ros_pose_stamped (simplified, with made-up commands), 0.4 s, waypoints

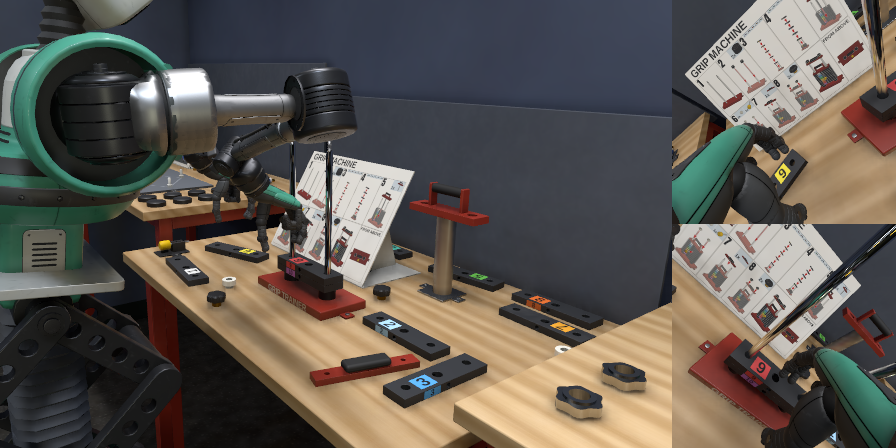R 454 75 136, 5 -8 -100, 100 7 4, 65, tips 15 7 124, 23 87 126, 6 87 125, -10 40 66, -21 39 59. L 461 323 140, 0 0 -100, -100 -1 0, 64, tips 15 -7 124, 24 -86 125, 6 -87 125, -10 -40 66, -21 -39 59. Base. Camera -137 -938 483, 57 78 -25, 81 -58 2
right_pose: {position: {x: 0.4536, y: 0.0749, z: 0.1361}, orientation: {x: 0.683, y: 0.729, z: -0.011, w: 0.044}}
right_gripper: {position: 0.0647}
right_thumb: {thumb_x: 0.0150, thumb_y: 0.0070, thumb_z: 0.1243}
right_index: {index_x: 0.0232, index_y: 0.0869, index_z: 0.1257}
right_middle: {middle_x: 0.0062, middle_y: 0.0865, middle_z: 0.1254}
right_ring: {ring_x: -0.0101, ring_y: 0.0402, ring_z: 0.0658}
right_little: {little_x: -0.0214, little_y: 0.0392, little_z: 0.0594}
left_pose: {position: {x: 0.4614, y: 0.3233, z: 0.1398}, orientation: {x: 0.709, y: -0.705, z: 0.000, w: 0.000}}
left_gripper: {position: 0.0643}
left_thumb: {thumb_x: 0.0153, thumb_y: -0.0072, thumb_z: 0.1240}
left_index: {index_x: 0.0239, index_y: -0.0865, index_z: 0.1249}
left_middle: {middle_x: 0.0061, middle_y: -0.0865, middle_z: 0.1253}
left_ring: {ring_x: -0.0100, ring_y: -0.0401, ring_z: 0.0661}
left_little: {little_x: -0.0211, little_y: -0.0394, little_z: 0.0592}
base: {forward: 0.0000, left: 0.0000, turn_left: 0.000}

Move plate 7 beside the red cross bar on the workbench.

right_pose: {position: {x: 0.4161, y: -0.0703, z: 0.1964}, orientation: {x: 0.536, y: 0.844, z: -0.005, w: 0.023}}
right_gripper: {position: 0.0654}
right_thumb: {thumb_x: 0.0150, thumb_y: 0.0071, thumb_z: 0.1243}
right_index: {index_x: 0.0233, index_y: 0.0875, index_z: 0.1257}
right_middle: {middle_x: 0.0066, middle_y: 0.0862, middle_z: 0.1254}
right_ring: {ring_x: -0.0102, ring_y: 0.0398, ring_z: 0.0661}
right_little: {little_x: -0.0211, little_y: 0.0392, little_z: 0.0596}
left_pose: {position: {x: 0.4617, y: 0.3224, z: 0.1405}, orientation: {x: 0.710, y: -0.705, z: -0.001, w: -0.001}}
left_gripper: {position: 0.0644}
left_thumb: {thumb_x: 0.0155, thumb_y: -0.0065, thumb_z: 0.1240}
left_index: {index_x: 0.0240, index_y: -0.0863, index_z: 0.1249}
left_ring: {ring_x: -0.0100, ring_y: -0.0401, ring_z: 0.0659}
left_little: {little_x: -0.0209, little_y: -0.0395, little_z: 0.0592}
base: {forward: 0.0001, left: 0.0000, turn_left: 0.000}
